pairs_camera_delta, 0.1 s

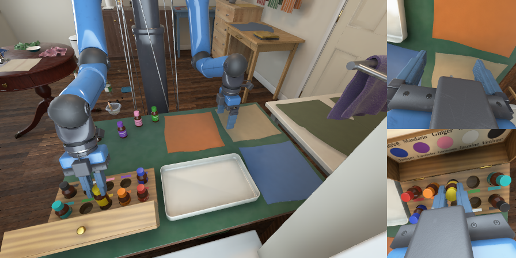R -261 166 480, 6 92 39, -97 14 -20, 21. L 132 -46 740, -3 74 67, -25 -66 71, 94. Base. Camera 569, 3 -74 -67

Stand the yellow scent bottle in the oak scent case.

R: position x=+0 y=+3 z=+2 rotation rx=-0.1 ry=+0.0 rz=+0.0 grip=-21 | L: position x=+0 y=+0 z=+0 | base forward=+0 left=+0 turn_left=+0.0
